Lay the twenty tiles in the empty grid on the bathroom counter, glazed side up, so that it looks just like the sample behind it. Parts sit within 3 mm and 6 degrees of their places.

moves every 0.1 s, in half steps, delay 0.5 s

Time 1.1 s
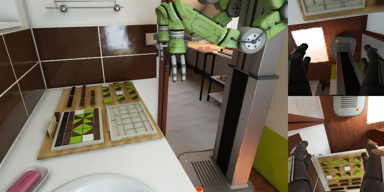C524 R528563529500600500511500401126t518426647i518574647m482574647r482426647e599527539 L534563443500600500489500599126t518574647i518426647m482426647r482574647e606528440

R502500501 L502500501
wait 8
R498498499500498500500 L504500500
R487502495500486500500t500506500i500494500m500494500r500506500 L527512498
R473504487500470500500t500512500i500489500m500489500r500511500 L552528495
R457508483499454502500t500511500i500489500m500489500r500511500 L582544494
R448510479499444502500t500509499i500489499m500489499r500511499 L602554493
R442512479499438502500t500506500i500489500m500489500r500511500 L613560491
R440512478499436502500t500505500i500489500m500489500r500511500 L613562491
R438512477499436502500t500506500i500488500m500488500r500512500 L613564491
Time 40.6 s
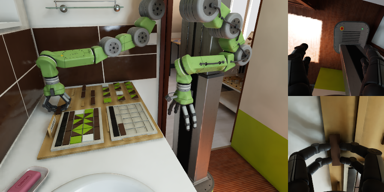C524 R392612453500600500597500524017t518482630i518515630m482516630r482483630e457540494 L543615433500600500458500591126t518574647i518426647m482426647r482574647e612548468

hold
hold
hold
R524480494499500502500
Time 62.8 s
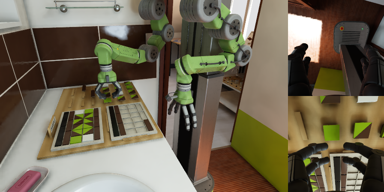C524 R451602471500600498597500525031t518477631i518523631m482523631r482477631e506555523 L544615433500600500458500591126t518574647i518426647m482426647r482574647e612548468

R451538552
R474528526502498501500
R490510509
hold
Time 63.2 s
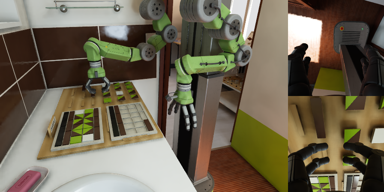C524 R433603490501600498597500525031t518477631i518523631m482523631r482477631e501553523 L544615433500600500458500591126t518574647i518426647m482426647r482574647e612548468

hold
hold
hold
hold
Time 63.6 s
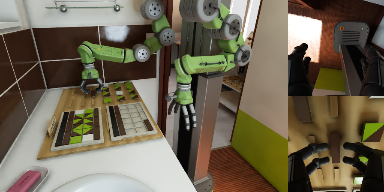C524 R422609502501600499597499526031t518476631i518523631m482523631r482477631e495555523 L543615433500600500458500591126t518574647i518426647m482426647r482574647e612548468

R501500498
hold
hold
hold
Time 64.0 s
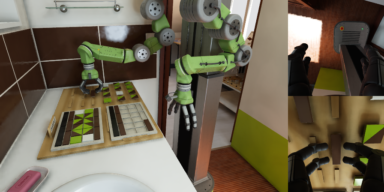C524 R422609502500600499597500526031t518477631i518523631m482523631r482477631e495555523 L543615433500600500458500591126t518574647i518426647m482426647r482574647e612548468

R502506501t500506500i500494500m500494500r500506500
R502512501t500511500i500489500m500489500r500511500
Rt500502499i500497499m500497499r500504499
R500502500502500501500t500499500i500499500m500499500r500502500
Rt500498499i500497499m500497499r500502499
Rt500502498i500493497m500494497r500506497
